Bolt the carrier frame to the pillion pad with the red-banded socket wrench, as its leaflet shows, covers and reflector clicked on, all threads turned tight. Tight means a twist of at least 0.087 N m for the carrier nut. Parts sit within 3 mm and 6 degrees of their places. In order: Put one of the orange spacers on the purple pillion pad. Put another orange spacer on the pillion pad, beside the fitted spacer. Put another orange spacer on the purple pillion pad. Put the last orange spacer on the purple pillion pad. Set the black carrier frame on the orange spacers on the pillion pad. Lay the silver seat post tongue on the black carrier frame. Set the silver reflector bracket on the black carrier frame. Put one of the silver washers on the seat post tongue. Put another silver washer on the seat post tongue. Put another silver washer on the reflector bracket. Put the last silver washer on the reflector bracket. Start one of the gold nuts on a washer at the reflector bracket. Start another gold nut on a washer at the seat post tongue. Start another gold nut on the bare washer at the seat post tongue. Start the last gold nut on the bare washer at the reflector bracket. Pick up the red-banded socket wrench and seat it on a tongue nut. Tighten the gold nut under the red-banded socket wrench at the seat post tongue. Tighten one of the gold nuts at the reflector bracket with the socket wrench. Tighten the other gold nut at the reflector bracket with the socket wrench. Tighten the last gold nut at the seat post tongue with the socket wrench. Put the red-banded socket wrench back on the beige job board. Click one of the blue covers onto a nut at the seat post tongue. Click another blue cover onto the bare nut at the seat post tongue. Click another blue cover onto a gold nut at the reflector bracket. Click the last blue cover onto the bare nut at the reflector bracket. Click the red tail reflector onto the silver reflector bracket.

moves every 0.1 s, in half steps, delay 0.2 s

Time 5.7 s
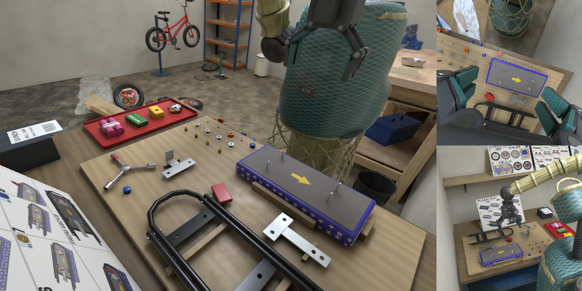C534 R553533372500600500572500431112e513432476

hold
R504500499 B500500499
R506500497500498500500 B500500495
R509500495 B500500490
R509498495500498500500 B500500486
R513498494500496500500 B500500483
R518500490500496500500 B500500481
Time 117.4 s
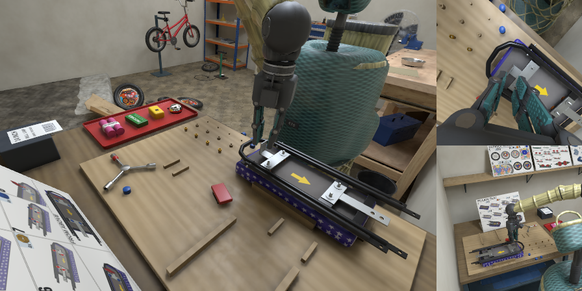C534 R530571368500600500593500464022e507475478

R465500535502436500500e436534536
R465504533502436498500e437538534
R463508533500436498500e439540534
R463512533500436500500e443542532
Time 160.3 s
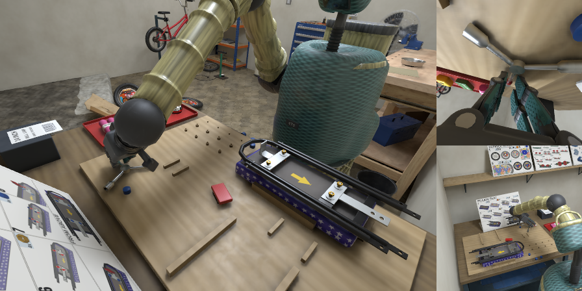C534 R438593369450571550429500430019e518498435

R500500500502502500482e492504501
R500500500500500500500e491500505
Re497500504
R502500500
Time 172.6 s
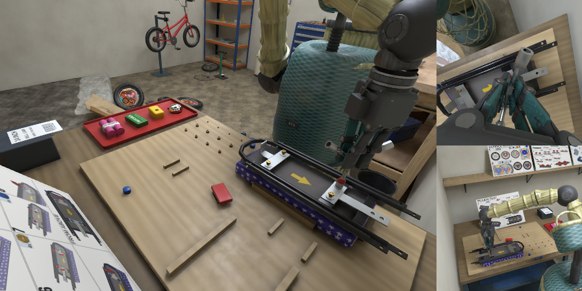C534 R570567342501600501500501400011e538475452

R500498500500560500500
R500498500500526500500
hold
hold
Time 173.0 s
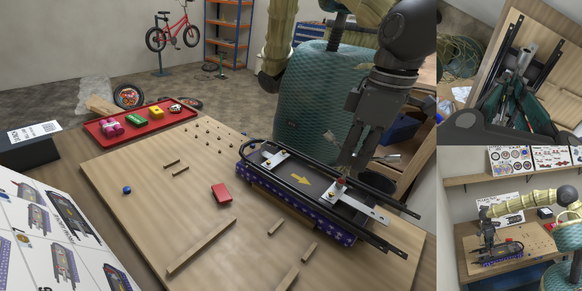C534 R570566342500600500442501419011e548472453

R500498500500500500540
R500498502500500502540
R500500502500500502539
R502500500500500500500
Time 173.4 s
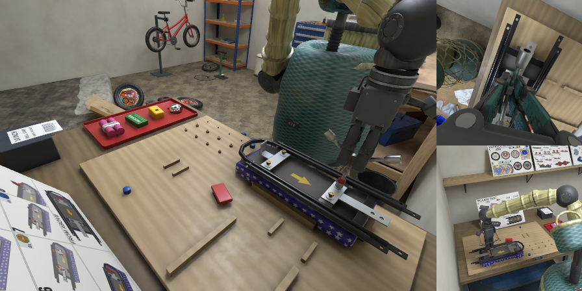C534 R570566341500600501437501423011e549471453

R500496500500498500500
R500478500500488500500
R500458500500474500500
R500450500500450498500e455508506
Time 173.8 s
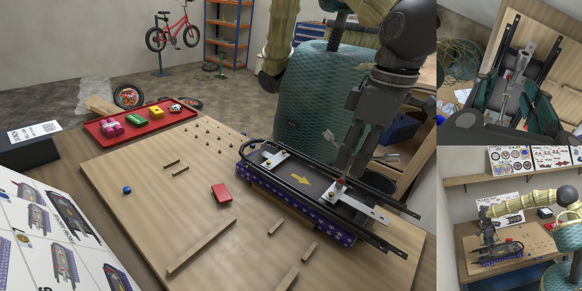C534 R570566342500600500437500422054e550471453

R500454500500426498500e436516499
R498466500500406500500e428524492
R500478500500396500500e427532486
R500490500502394498500e428538482
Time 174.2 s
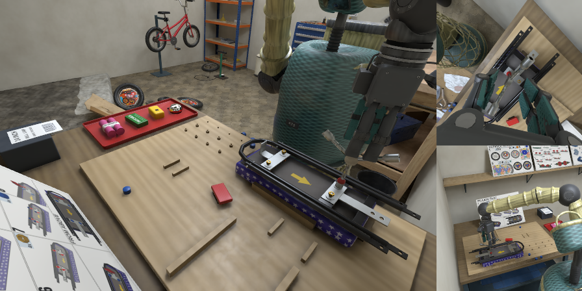C534 R570556342500600500470500405054e541472455

R500498502502392498500e430542478
R500502502500392500500
R502502500500392500500e439546477
R502500500500392498500
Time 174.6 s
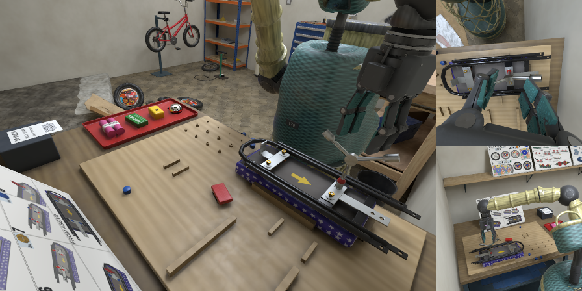C534 R570553342500600501539501408054e525480451

R498502500500392498500e447552474
R500502500500392498500
R502500500500392498500e457552474
R500500500500392500500e461552472
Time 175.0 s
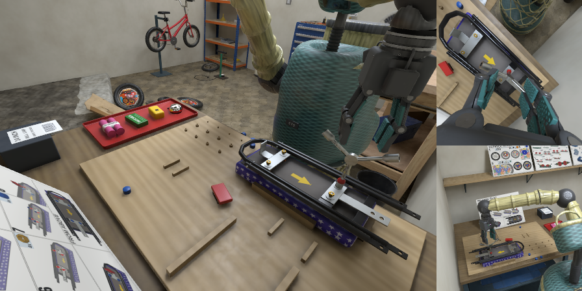C534 R570553342500600501597500478054e512491446

R500502500500392500500
R502502500500392498500e471550476
R502500500500392498500e471554474
R500502500500392500500e475552474
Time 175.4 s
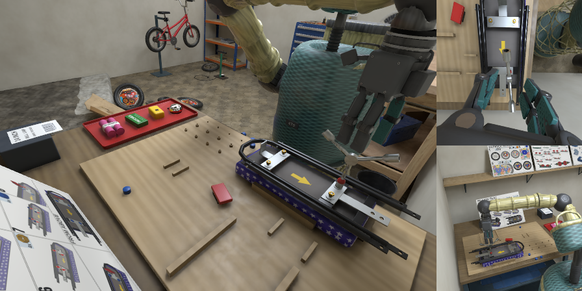C534 R570553342500600501587500549054e504502441

R500500500500392500500
R502500500500392498500e483546477
R500500500500392498500e483550475
R500502500500394498500
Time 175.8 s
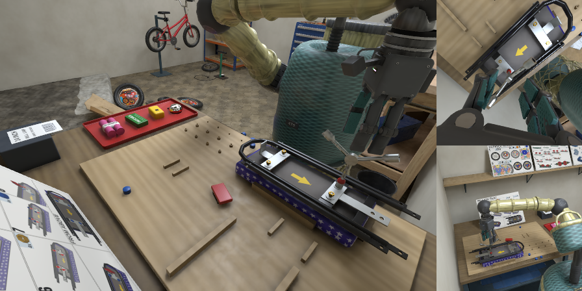C534 R570553342500600500513500599054e498513435

R502502502500396500500e491540481
R502500502500396500500e493544479
R500502500500396498500
R500502498500398498500e495538481
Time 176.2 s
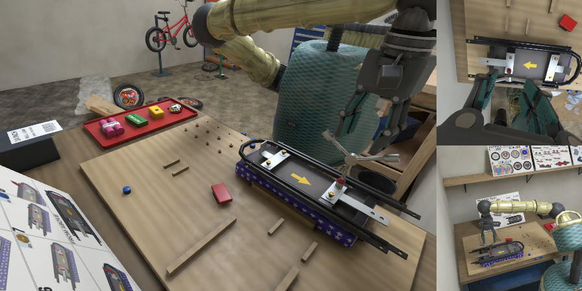C534 R570553342500600501444500583054e495523431

R502500500500398500500
R502504500500404498500e500502498
R500506500500412498500e502468516
R500522502500442500500
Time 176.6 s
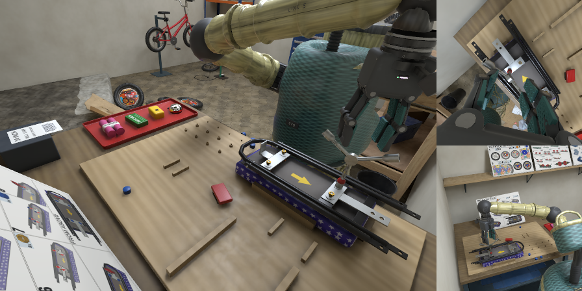C534 R570553342500600500402500518054e494531427

R502546502500476500500
R498558498
R498550500
R502530502
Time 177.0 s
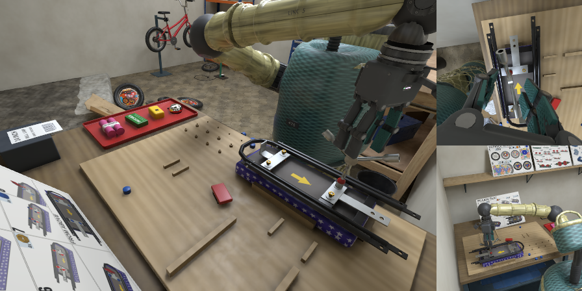C534 R570557342499600501406500465054e493529428

R502512500
hold
hold
R500500500500532500460e501492504
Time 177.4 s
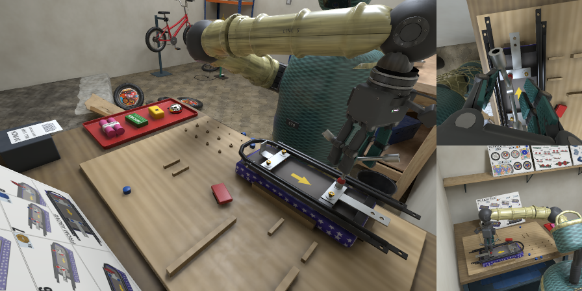C534 R570566342500600501407500464054e492532428

R500500500500566502460e503480510
R500498500500584502460
R500498500500596502474e508462517
R500498500500604502497
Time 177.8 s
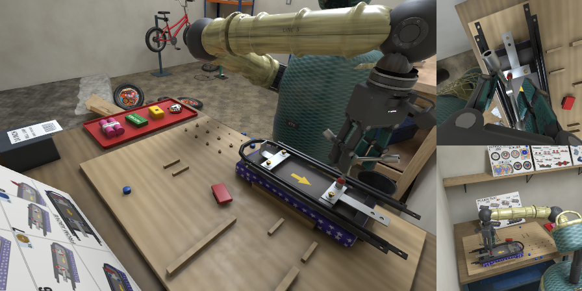C534 R570566342500600501401500489035e492530429

R500498500500606500500e511456520
R500498500500606502497e512460518
R500498500500606502500
R500498500500608502500e521450521
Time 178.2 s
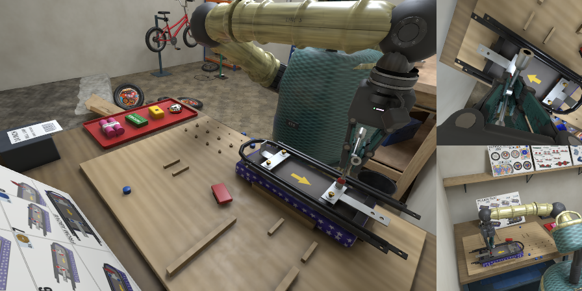C534 R570566342500600501421500561011e494520433

R500498500500608502500
R500498500500606502500e527450520
R500496500500606502500
R500498500500608502500e535448521
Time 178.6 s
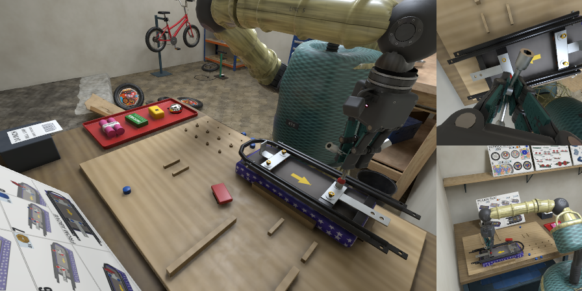C534 R570566342501600501491499600011e499510438

R500496500502610502500
R500498500502612502500e546446521
R500496500500612502500e547446523
R500496502500612502500e553446524
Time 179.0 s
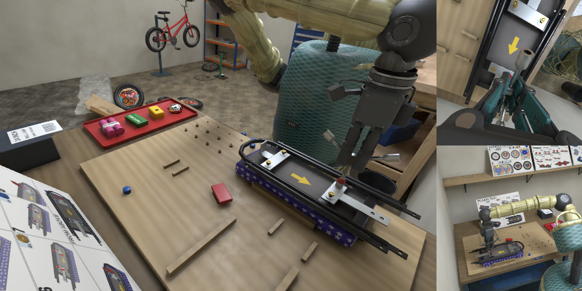C534 R570566342501600501568499573011e507498442

R500498502500612502500e559448522
R500498500500612502500
R500496500500612502500e570452518
R500496500500612502500
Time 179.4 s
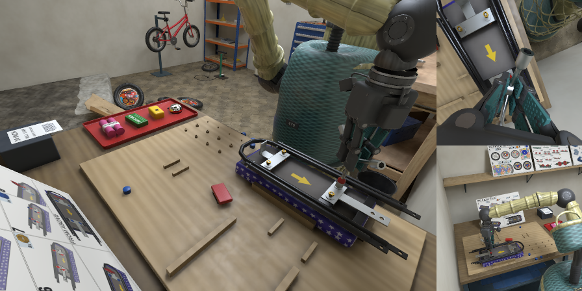C534 R570566342501600501600499496011e518487447

R500498500500612502500e581458515
R502498500500612502500
R502498500500612502500e589468512
R500498500500606502500
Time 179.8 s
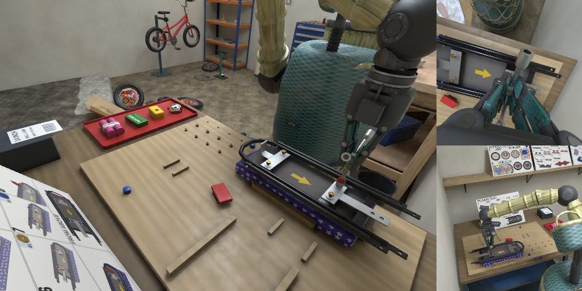C534 R570566342500600500561500421011e535476451

R500498500500596500500e552486505
R500498500500588500500e518496501
R498500500500582500500e492502499
R500498500500574502500e468508496
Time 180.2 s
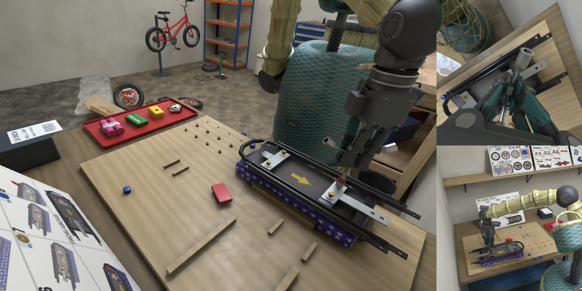C534 R570566342500600500485500401011e551471454

R500498500500548502500e470508496
R500498500500518500500
hold
R500500500
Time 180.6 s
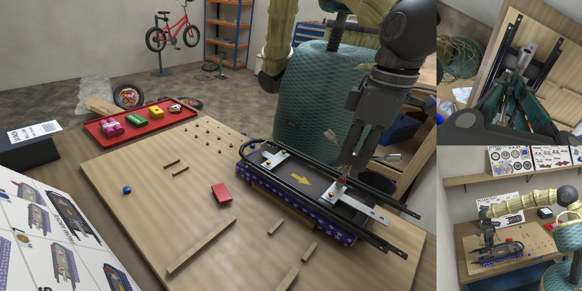C534 R570566342500600500440500420011e547472453

R500500500500500500540
R500500500500500500540
R500500500500500500540
R500500500500500500540
R500498502500500500540
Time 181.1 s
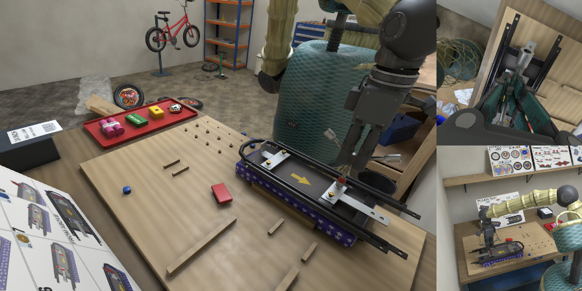C534 R570566342500600500436500423011e547472453

R500498502500500500535
R500500500
hold
R500500500500498500500
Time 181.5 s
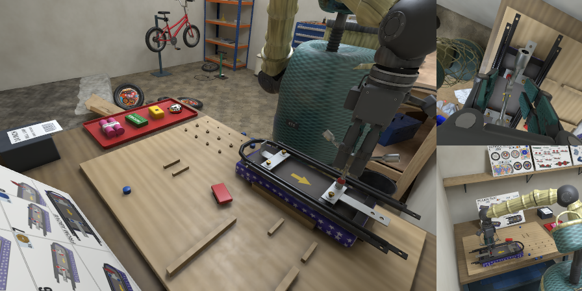C534 R570566342500600500436500423054e547472453

R500482500500490500500
R500460500500478500500
R502450500500456498500e463504505
R502452500500430498500e441514500
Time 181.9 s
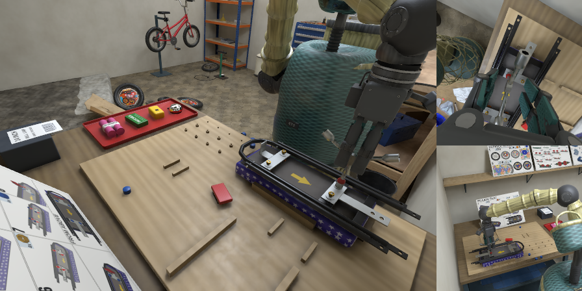C534 R570563341500600500441500419054e546472454

R498462500500410500500e432524495
R500476502500398500500e429532486
R500488500500392500500e430538482
R500496500502392498500e432542478
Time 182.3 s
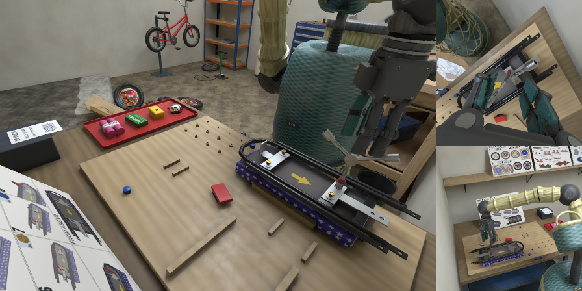C534 R570554342500600500495500400054e535475454

R500502500502392498500e437546475
R500502500500392500500e441548476
R500502500500392500500
R502500500500392498500e451550475
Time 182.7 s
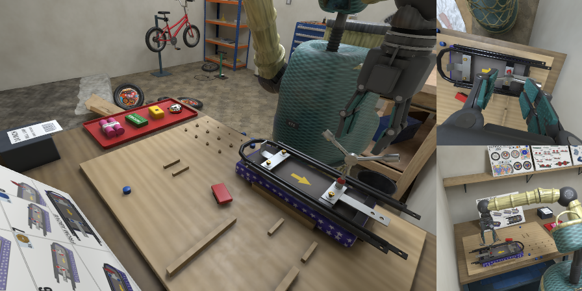C534 R570553342500600501571500429054e520484450

R502500500500392498500
R500502502500392498500e457552474
R500502502500392500500e459554472
R500502500500392500500
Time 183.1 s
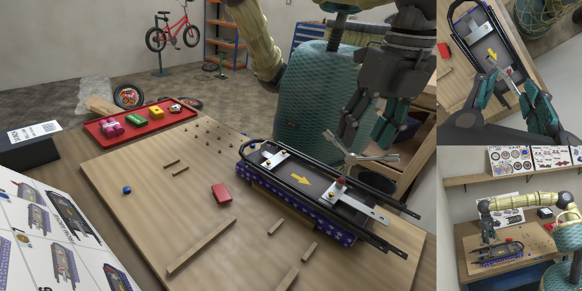C534 R570553341500600500600500494054e509494444

R502500500500392498500e473550474
R502500500500392498500e473554474
R500502500500392498500e477550475
R500502500500392500500e481546475
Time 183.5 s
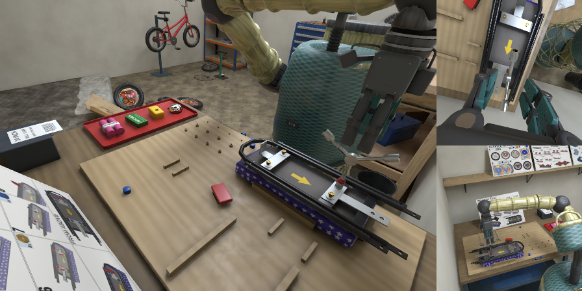C534 R570553342500600500571500570054e502506439

R502500500500394500500e485546476
R502500500500396498500
R500500500500396498500e489542480
R500500500500398500500e491544479
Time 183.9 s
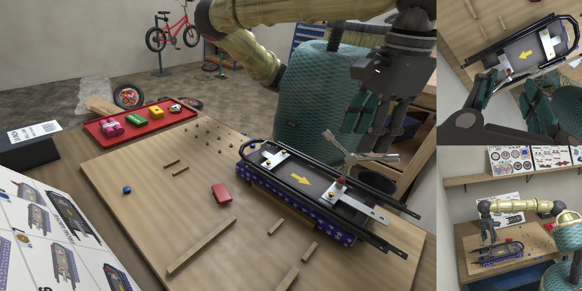C534 R570553342500600501487499599054e497517434

R500502500500398500500
R502502500500396498500e495538481
R502500500500396498500e495542479
R500502500500396498500e497538481
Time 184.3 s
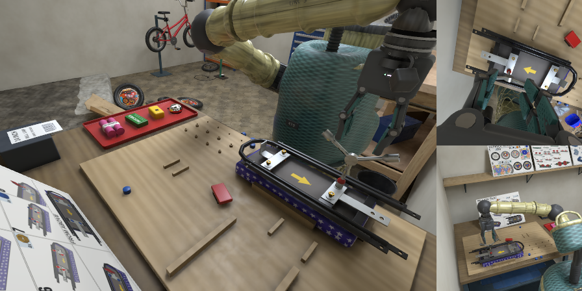C534 R570553342500600501420500560054e495525430

R500502500500402500500e499512494
R502504500500410500500e504466517
R502516500500432500500e503440533
R500538502500466498500e497466524
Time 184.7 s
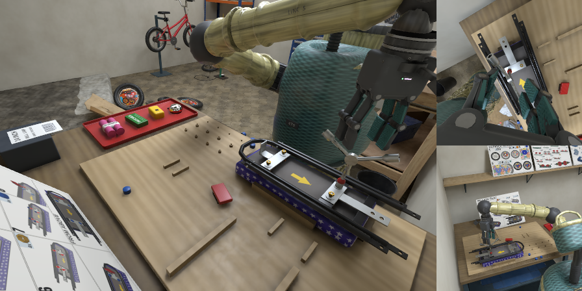C534 R570553342500600501400500495054e494532426

R498554500e487504508
R498556498e486522498
R500538500e488518500
R502516502e494508501
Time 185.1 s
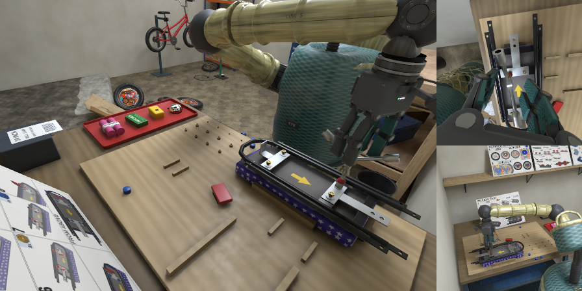C534 R570563342500600501407501464054e494525430

Re498502500
hold
hold
R500500500500532502460
R500500500500564502460e507474511
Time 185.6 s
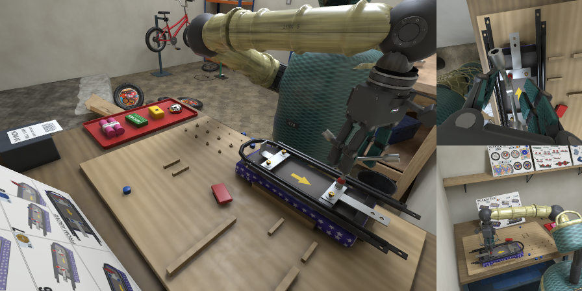C534 R570566342500600501406501465054e492528430

R500496500500586502460e508468515
R498498500500600502466
R500498500500606502500e515454520
R502498500500608502500
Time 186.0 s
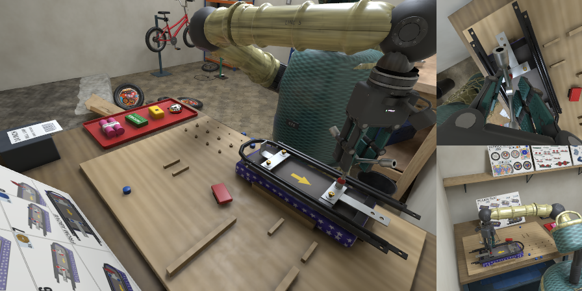C534 R570566342500600501400500506018e494523432

R500498500500608502500e520454519
R500498500500606502500
R500498500500606502500e525450522
R500498500500608502500
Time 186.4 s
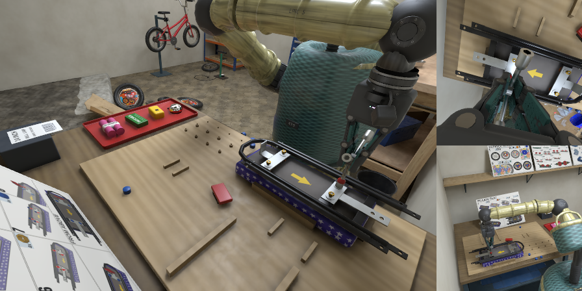C534 R570566342500600501437499577011e498512436

R500498500500608502500e533448523
R500498500500610502500
R500498500500612502500e543446524
R500496500500612502500
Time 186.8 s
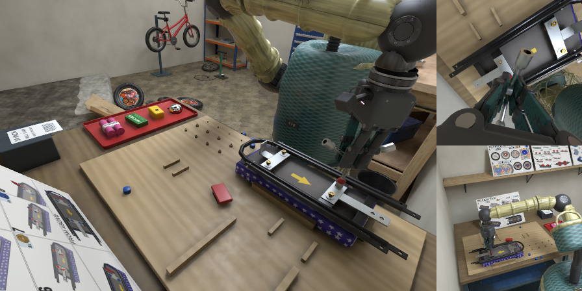C534 R570566342500600501514499599011e504501441

R500496500500612502500e554448522
R500496500500612502500
R500498500500612502500e566450521
R502498500500612502500
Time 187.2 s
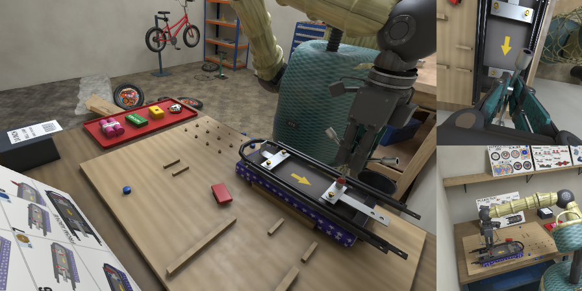C534 R570566342501600501585499553011e515489446

R500498500500612502500e576454519
R500498500500612502500
R500496500500612502500e583462516
R502496500500612502500
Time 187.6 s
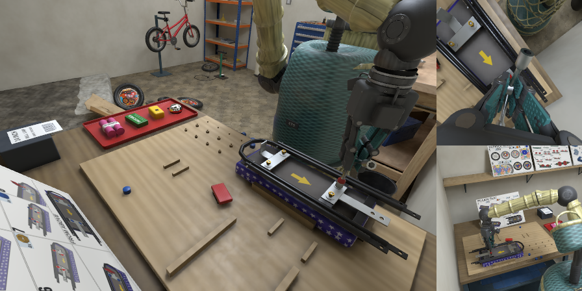C534 R570566342500600501595500470011e531479450

R500498500500606502500
R500498500500594502500e552486505
R500498500500586500500e510498501
R498500500500586500500e494502499
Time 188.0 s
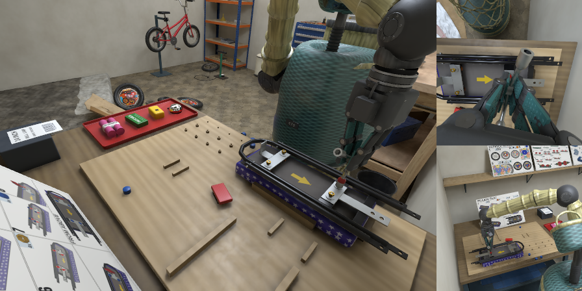C534 R570566342500600500549500413011e550471453

R500500500500586500500e504500501
R502500500500584500500e498500500
R502500500500578500500e472508496
R498500500500560500500e462510495
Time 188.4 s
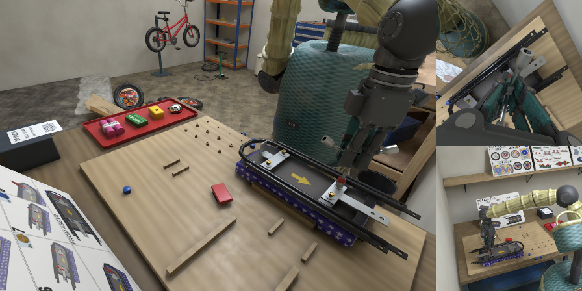C534 R570566342500600500475500403011e552471454

R498498500500530500500
hold
hold
hold
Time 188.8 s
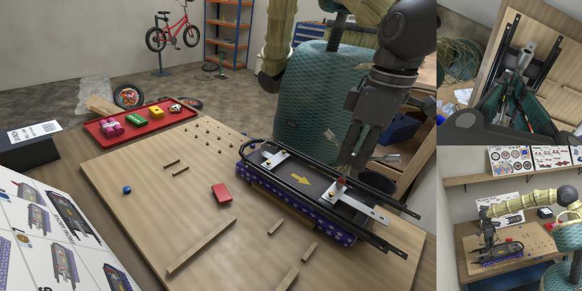C534 R570566342500600500436501423011e547472453

R500500500500500500540
R500500500500500500540
R500500502500500500538
hold
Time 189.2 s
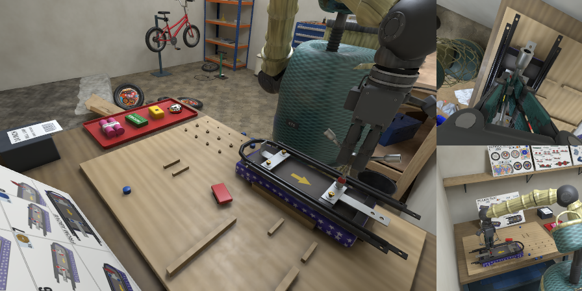C534 R570566342500600500436500423016e547472453

hold
hold
R500490498500494500500
R500470500500484500500e481502503
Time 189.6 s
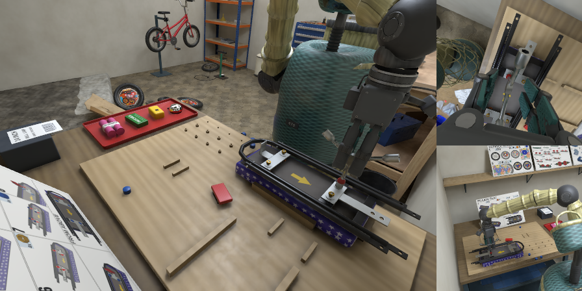C534 R570566342500600500436500423054e547472453

R500454500500466500500e467504505
R500450502500438500500e453510504
R500456500500416500500e440518498
R500470500500402498500e431528488
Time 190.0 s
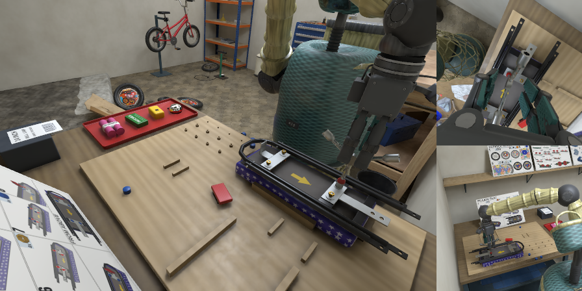C534 R570560342500600500448500415054e543472454

R500484500502394498500e428536484
R500494500500392500500e430542478
R500500500500392500500
R502502500500392498500e441548476
